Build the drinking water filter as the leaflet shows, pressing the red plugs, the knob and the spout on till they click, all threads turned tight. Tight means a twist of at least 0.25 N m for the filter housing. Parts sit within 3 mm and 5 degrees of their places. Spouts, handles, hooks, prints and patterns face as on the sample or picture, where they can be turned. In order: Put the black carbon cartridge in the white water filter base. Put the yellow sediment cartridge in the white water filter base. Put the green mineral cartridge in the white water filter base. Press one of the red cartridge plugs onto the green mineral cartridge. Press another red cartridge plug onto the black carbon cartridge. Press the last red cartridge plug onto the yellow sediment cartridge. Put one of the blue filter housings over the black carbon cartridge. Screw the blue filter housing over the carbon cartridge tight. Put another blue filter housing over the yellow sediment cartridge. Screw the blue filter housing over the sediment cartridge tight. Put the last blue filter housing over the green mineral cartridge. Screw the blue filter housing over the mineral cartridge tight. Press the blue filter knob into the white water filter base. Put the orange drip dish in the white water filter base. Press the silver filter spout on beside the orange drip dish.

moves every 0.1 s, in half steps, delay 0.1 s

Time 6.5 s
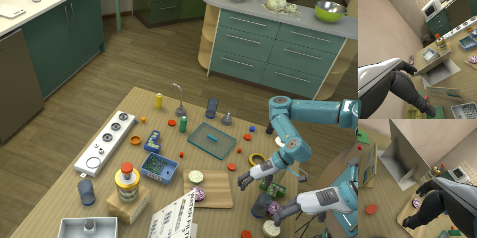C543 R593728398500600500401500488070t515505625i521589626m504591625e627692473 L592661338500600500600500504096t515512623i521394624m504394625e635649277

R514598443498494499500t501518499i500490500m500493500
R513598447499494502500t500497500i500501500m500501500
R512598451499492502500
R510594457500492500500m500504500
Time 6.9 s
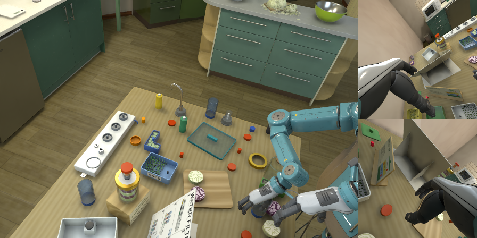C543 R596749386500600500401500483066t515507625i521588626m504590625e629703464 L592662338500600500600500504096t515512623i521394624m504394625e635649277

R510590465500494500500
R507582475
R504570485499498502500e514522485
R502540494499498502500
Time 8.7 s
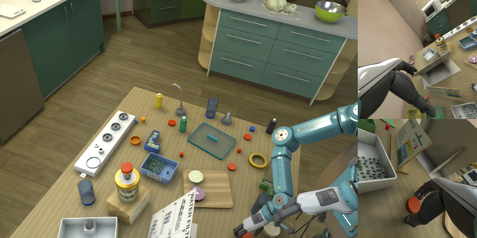C543 R598781380500600500402500480059t515508625i521586626m504580625e637715456 L592661338500600500600500504096t515512623i521394624m504394625e635649277

Rt500504500i500497500m500495500
Ri500496500m500495500
Rt500504500m500495500
Rt500504500i500496500m500495500
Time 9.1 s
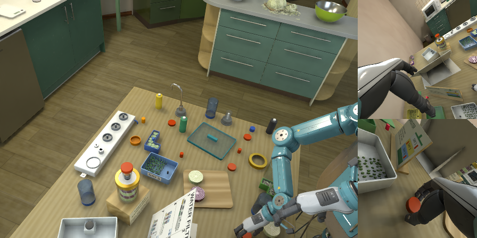C543 R598781380500600500402500480051t515512625i521582626m504574625e637715456 L592661338500600500600500504096t515512623i521394624m504394625e635649277

Rt500504500i500495500m500495500
Rt500505500i500494500m500495500
Rt500505500i500494500m500498500
Rt499500500i500493500m500500499
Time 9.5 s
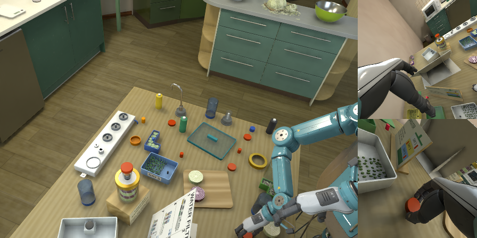C543 R598781380500600500402500480041t516516625i521575626m504569626e637715456 L592662338500600500600500504096t515512623i521394624m504394625e635649277

Ri500493499
Ri500493499
Rt500506499i500497499m500499500
R500496500t501515498i500494499m500497500 L500506500t500498501i500502501m500503500
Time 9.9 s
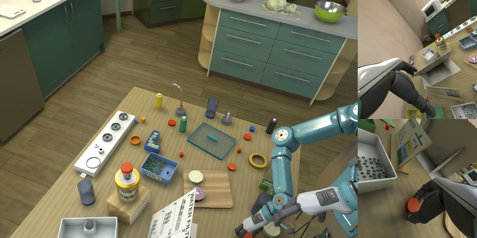C543 R598781380500600500402500480039t515514625i521568625m504569625e637715456 L592662338500600500600500504096t515512623i521394624m504394625e635649277

R500470500t502522496i500490498m500495499 L496530502t500492501i500508501m500508500e507502491
R499438502t502522496i499487497m500493498e479476514 L492560504t500489501i500511501m500512500e516502479
R499412512t502521495i499485496m500492497e476464524 L489584504500498500500t500488500i500513500m500512500e514512478
R499398524m500492497e479460534 L488598503t500497500i500501500m500501500e507534485
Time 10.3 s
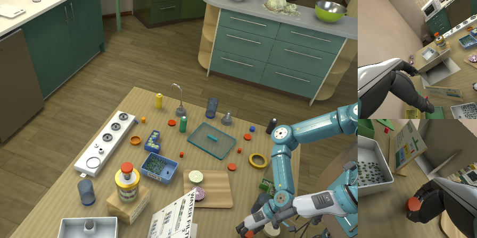C543 R598772380500600500402500480035t515519624i521569626m504569625e633711459 L591670338500600500600500504083t515503624i521405626m504404625e637650274

R499398540e481458544 L486604505t500488501i500507501m500504500e500548490
R498402552e487456553 L486606505500498500500t500496500i500502500e499552494
R498408562e493452561 L487604507m500505500e500550497
R498414567 L488602506i500498499m500501500e499554502
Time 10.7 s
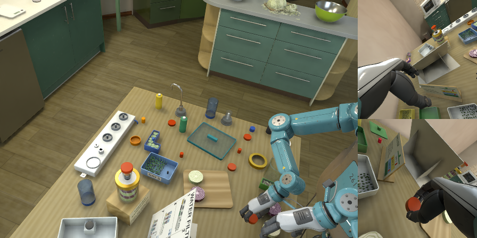C543 R597750390499600500402499480034t515519624i521569626m504568625e631702470 L588692339500600500600500506069t516494625i521411626m504409625e637661273

R498428564 L488602506t500485499i500509500m500506499e499562504
R495444555 L486604505500498500500t499500500i500502500m500502500e499562507
R498470532 L486604505e502554504
R499490512 L486602505e502548507
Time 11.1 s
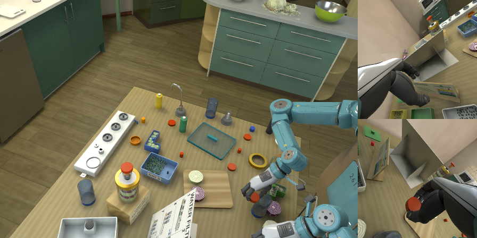C543 R597736402499600500402499480034t515519624i521569626m504568625e632694480 L586714340500600500600500507061t515489624i521414626m504413625e637673274

L489592504500498500500t500503500
L492574504
L495544504
hold
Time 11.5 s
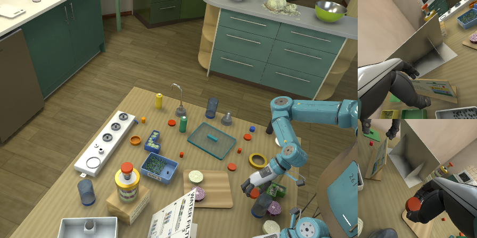C543 R597736403500600500402500480034t515519624i521569626m504568625e632694481 L584732341500600500600500508067t515494624i521412626m504412625e637681276

hold
hold
hold
B499499500
B497495498
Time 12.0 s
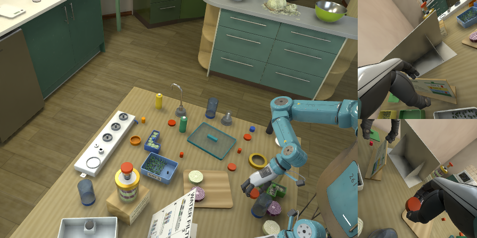C543 R597736403500600500402500480034t515519624i521569626m504568625e632694481 L583733341500600500600500508067t515494624i521412626m504412625e637681276

B491488495
B484480491
B478472488
R505498504 B473464485
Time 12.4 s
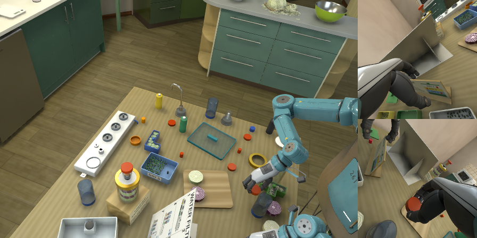C543 R602736411500600500402500482034t515519624i521569626m504568625e641694491 L587733350500600500600500506067t515494624i521412626m504412625e641681286

B469458483
Rt501521496m501493498 B465454481
B462451479
B460449478
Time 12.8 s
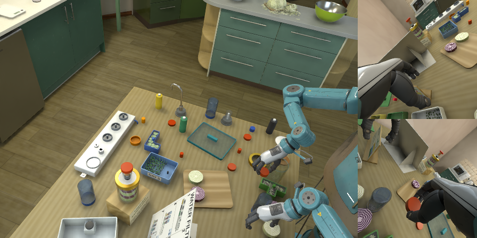C543 R615736433500600500401500486034t515519624i521569626m504568625e656694508 L598733373500600500600500501067t515494624i521412626m504412625e647681303

B460449479
B461450479
B463452479
B466455481
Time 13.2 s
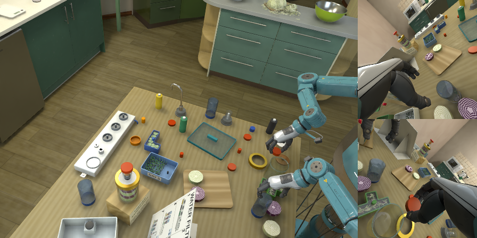C543 R636736462500600500400500493034t515518624i521569625m504568625e681694534 L615733403500600500600500494067t515494624i521412626m504412625e659681330

B469460484
B474466486
B480474488
B486481492
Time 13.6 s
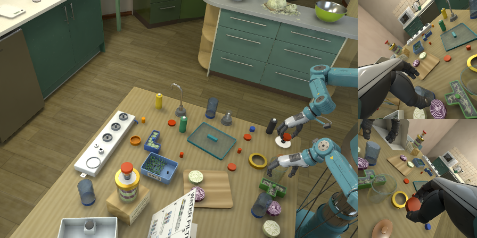C543 R656736486500600500400500499034t515518625i521569625m504568625e706694557 L631733428500600499599500488067t515494624i521412626m504412625e671681355

R497502498501500498500 B492489496
B497495498
B500492497
B500482494
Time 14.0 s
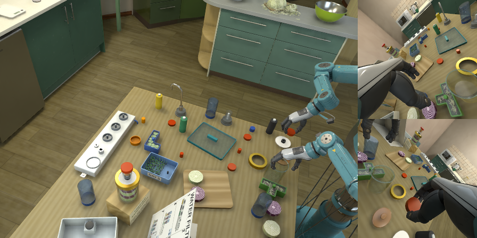C543 R660736491500600500400500500034t515518625i521569625m504568625e710694560 L634733434500600499599500487067t515494624i521412626m504412625e673681358

B498470491
B497460487
B497451484
L500500500 B497444482
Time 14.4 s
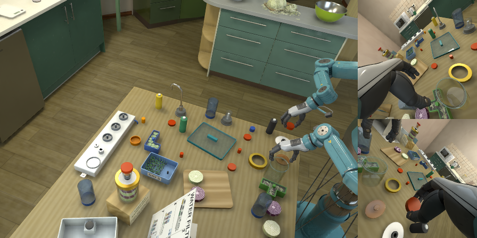C543 R664736508500600500400500503034t515518625i521569625m504568625e718694579 L637733452500600500599500484067t515494624i521412626m504412625e673681379

R499500502 B496440481
B496437480
B496435479
B496436479
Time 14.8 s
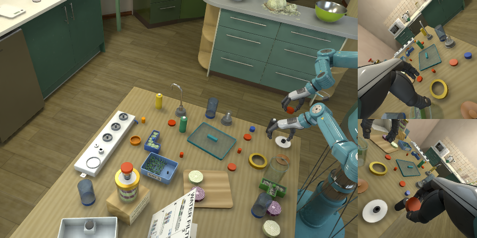C543 R674736540500600500400500509034t515518625i521569625m504568625e733694608 L644733486500600500598500478067t515494624i521412626m504412625e676681411

B496439480
B496443482
B497450484
B498458486
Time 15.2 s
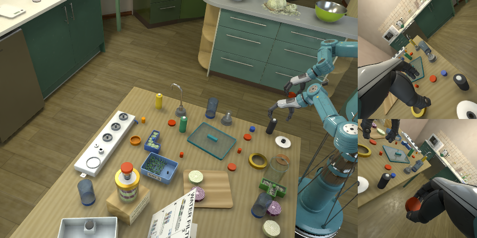C543 R685736568500600500401500515034t515518625i521569625m504568625e745694629 L651733516500600499596500473067t515494624i521412626m504412625e679681435

B498466489
B499476493
B499487496
hold
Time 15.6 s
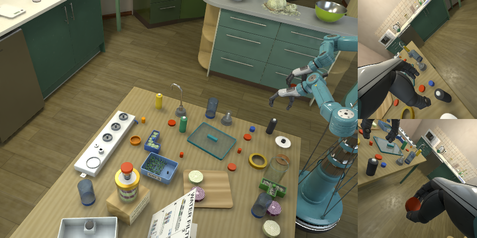C543 R693736587500600500402500518034t515518625i521569625m504568625e756694646 L658733536500600499595500469067t515494624i521412626m504412625e682681454

hold
hold
hold
hold
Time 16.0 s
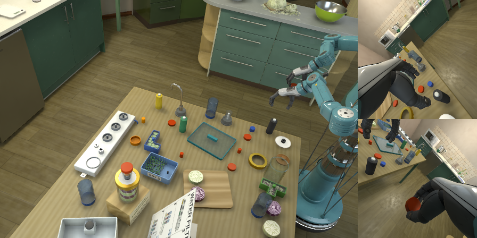C543 R693736587500600500402500518034t515518625i521569625m504568625e755694645 L658733535500600500595500469067t515494624i521412626m504412625e682681454

hold
hold
L501518498
L503538500
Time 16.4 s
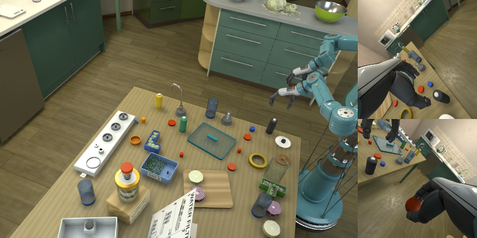C543 R693736587500600500402500518034t515518625i521569625m504568625e756694645 L658733535500600500595500469067t515494624i521412626m504412625e683682454

L506558499
L505566496
L504562498
L504548498502502501500
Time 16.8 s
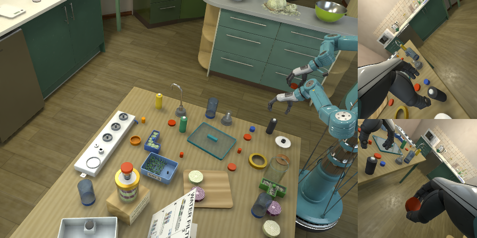C543 R693736587500600500402500518034t515518625i521569625m504568625e756694645 L659745535500600499595500469067t515494624i521412626m504412625e684688454

L503526500
hold
L500502500
hold
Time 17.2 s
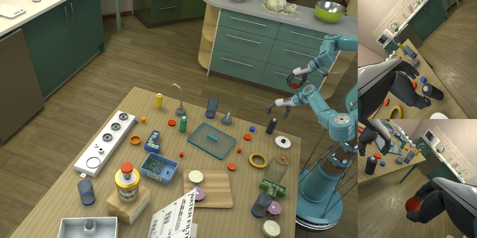C543 R693736587500600500402500518034t515518625i521569625m504568625e756694645 L659750535500600500595500468067t515494624i521412626m504412625e685690454

hold
hold
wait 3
L498518499498500499500t500496500i500504500m500505500
L498536499e502508504
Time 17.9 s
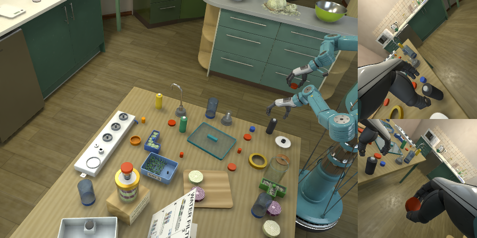C543 R693736587500600500402500518034t515518625i521569625m504568625e756694645 L659752535500600500595500468065t515494624i521413626m504413625e685690454

L498546499t500496500i500505500m500505500
L498544499t500496500i500505500m500505500
L501538498t500496500i500505500m500505500
L501528498t500496500i500505500m500505500
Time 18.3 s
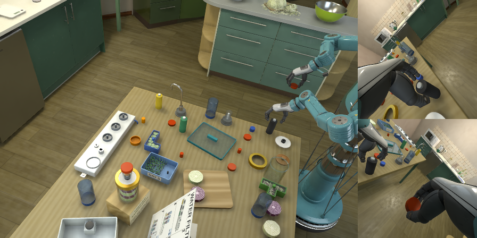C543 R693736587500600500402500518034t515518625i521569625m504568625e756694645 L659760534500600499595500468055t515489625i521419626m504419625e686693455

L500514500t500496500i500505500m500505500
Lt500496500i500505500m500505500
Lt500496500i500505500m500505500
L500500500t500496500i500506500m500505500
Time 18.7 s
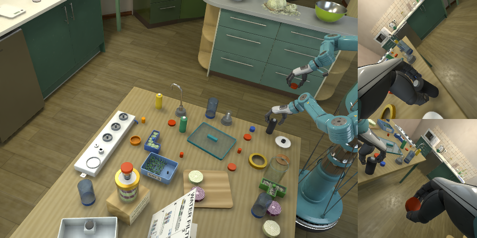C543 R693736587500600500402500518034t515518625i521569625m504568625e756694645 L659763534500600500595500468043t515484625i521426626m504426625e687695456

Lt500496500i500506500m500505500
Lt500495500i500506500m500505500
Lt500495500i500506500m500505500
Lt500499500i500501500m500505500
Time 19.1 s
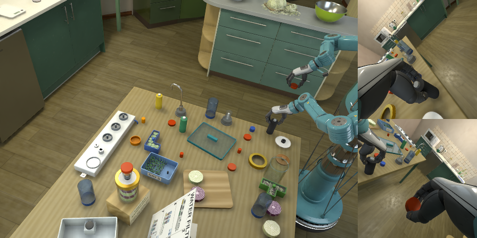C543 R693736587500600500402500518034t515518625i521569625m504568625e756694645 L659763534500600500595500468034t515480625i521431626m504431625e687695456

Lt500495499i500504499m500501499
Lt501484497i500510497m500504498
Lt502475493i499515495m500506497
hold
